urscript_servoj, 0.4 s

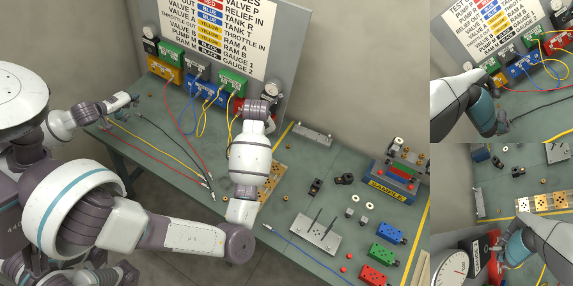R joints 54 38 -19 102 41 -89 151, 823 -310 1016, 72 53 -45, -9 -57 -82, 1, tips 21 43 153, 24 72 155, 9 56 79. L joints 19 39 -21 140 -3 -70 44, 570 196 944, 42 0 -91, -91 0 -42, 18, tips 24 -31 133, 25 -85 135, 8 -54 93. Torso joints 501. Base. Camera -68 -651 2067, 50 32 -80, 56 -83 2
servoj([0.9364, 0.6621, -0.3282, 1.7872, 0.7122, -1.5508, 2.6428]) # right
rq_move(253) # right
set_thumb([0.021, 0.043, 0.153]) # right
set_index([0.024, 0.072, 0.155]) # right
set_middle([0.009, 0.056, 0.079]) # right
servoj([0.3264, 0.6739, -0.3593, 2.4404, -0.0548, -1.2242, 0.7674]) # left
rq_move(216) # left
set_thumb([0.024, -0.031, 0.133]) # left
set_index([0.025, -0.085, 0.135]) # left
set_middle([0.008, -0.054, 0.093]) # left
set_torso([0.501])
set_base([0.000, 0.000, 0.0000])

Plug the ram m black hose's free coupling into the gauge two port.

servoj([0.9687, 0.6482, -0.3413, 1.7489, 0.7128, -1.5675, 2.6295]) # right
rq_move(255) # right
set_thumb([0.025, 0.064, 0.145]) # right
set_index([0.028, 0.050, 0.146]) # right
set_middle([0.009, 0.056, 0.078]) # right
rq_move(215) # left
set_base([0.000, 0.000, -0.0001])
